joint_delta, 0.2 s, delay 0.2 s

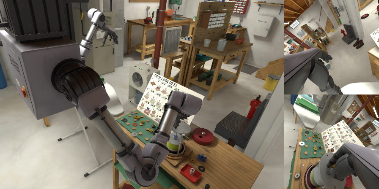R joints 11 38 120 63 -90 -24, 470 -321 202, 1 0 -100, 65 76 0, 2, tips 15 35 124, 21 51 125, 5 54 125, -12 43 55, -28 40 51. L joints 53 27 97 28 -112 3, 593 425 416, 0 0 -100, -100 0 0, 96, tips 15 12 123, 26 -105 124, 5 -106 125, -16 -106 122, -40 -102 103. Torso joints 803. Base. Camera -192 -715 805, 62 60 -51, 73 -68 7

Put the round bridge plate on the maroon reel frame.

R490483487488504476498t502519493i499489496m500488493r500500500l500500500 L500500500500500500500t500500500 B500500500
